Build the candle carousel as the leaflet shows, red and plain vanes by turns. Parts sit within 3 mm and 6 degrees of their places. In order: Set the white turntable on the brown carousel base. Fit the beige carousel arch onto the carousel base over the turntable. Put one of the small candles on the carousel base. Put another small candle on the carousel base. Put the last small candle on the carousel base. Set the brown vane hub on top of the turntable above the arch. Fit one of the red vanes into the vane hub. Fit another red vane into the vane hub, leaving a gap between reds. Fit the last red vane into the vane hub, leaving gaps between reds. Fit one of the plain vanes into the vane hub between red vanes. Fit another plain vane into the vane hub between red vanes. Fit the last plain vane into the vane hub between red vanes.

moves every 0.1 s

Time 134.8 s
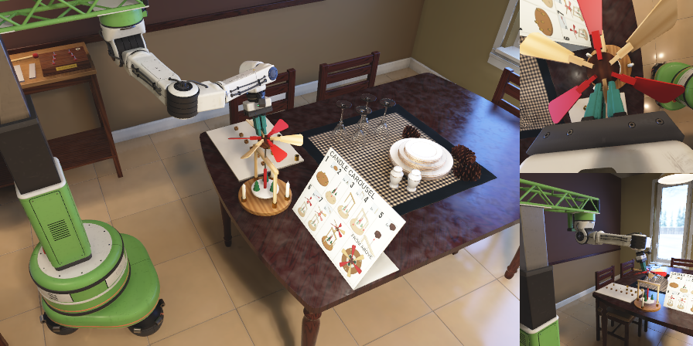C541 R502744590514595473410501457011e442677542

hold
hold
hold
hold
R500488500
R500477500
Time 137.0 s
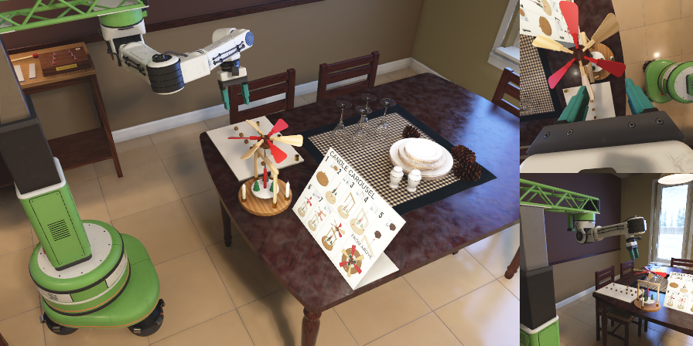C541 R478716595514595473410501457066e433652537

hold
hold
hold
hold
hold
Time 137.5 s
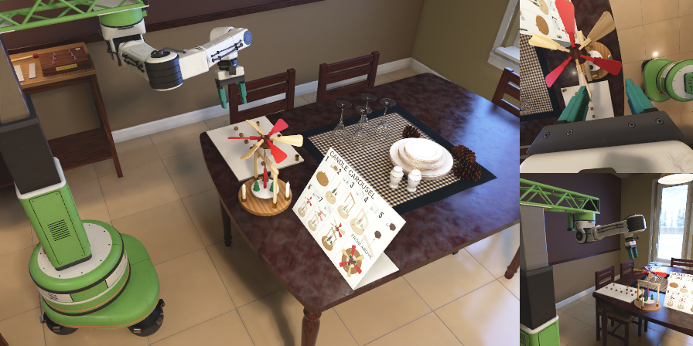C541 R477715595513595473410500457066e432651537

hold
hold
hold
hold
hold
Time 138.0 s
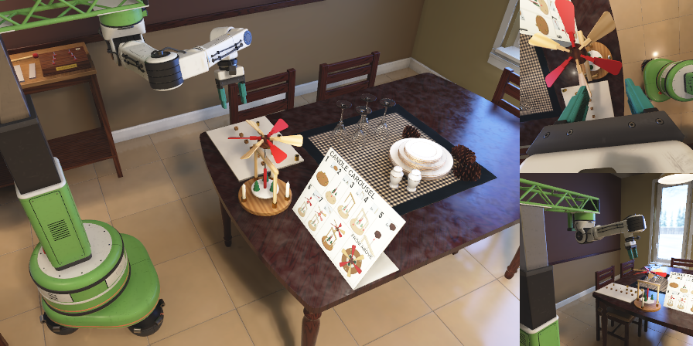C541 R477715595513596473410500457066e432651537

done
